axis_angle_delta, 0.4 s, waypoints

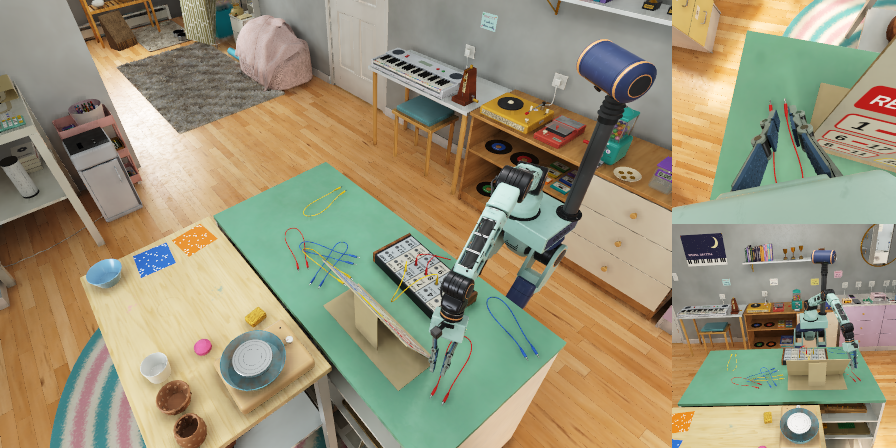R 723 249 126, 33 18 -93, 47 -88 -1, 19. Base. Camera 1300 633 1342, -40 -61 -68, -80 59 -6

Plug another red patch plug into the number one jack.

position: 1.4 1.3 -5.9; rotation: 0.27 -0.66 -0.70 12.7
base: 0.0 0.0 0.0
